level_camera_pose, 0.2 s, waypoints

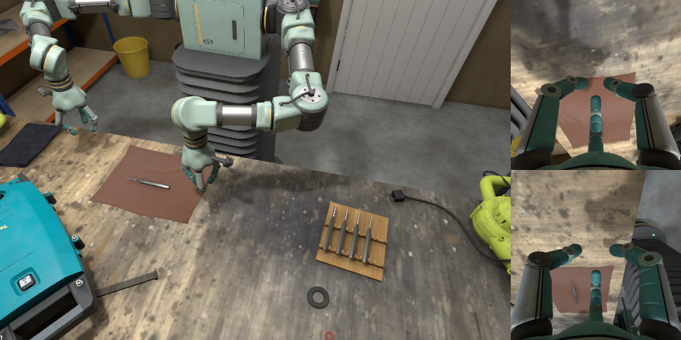R -549 675 795, 0 100 0, 71 0 71, 48, tips 0 -32 147, 28 16 146, -28 16 146. L -146 707 587, 0 100 -6, 10 -6 -99, 28, tips 0 22 147, 19 -11 147, -19 -11 147. Base. Camera 787, 1 74 67, 100 -1 0
R363669449500600500571500571048t500500500i500500500m500500500 L464677397500600494510494401028t500500500i500500500m500500500 B500500500

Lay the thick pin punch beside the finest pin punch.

R363669449500600500571500571049t500499500 L480675391501600496529496404028
